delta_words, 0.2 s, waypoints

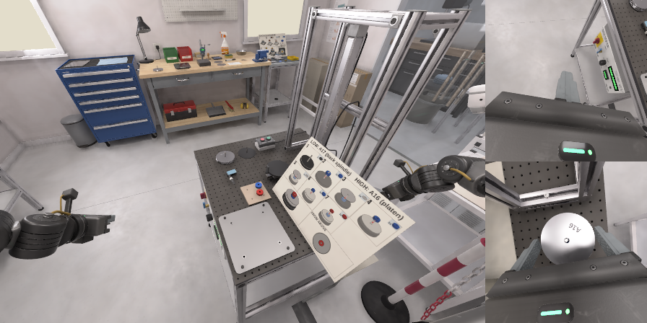R 557 609 506, -22 88 43, 90 0 44, 103. L -427 536 344, 2 74 67, 100 0 -3, 0. Base. Camera 1478, 0 65 76, 100 0 0

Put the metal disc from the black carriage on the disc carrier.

R right 1 down 18 tipaway 0 close 15 L near 1 B500500500
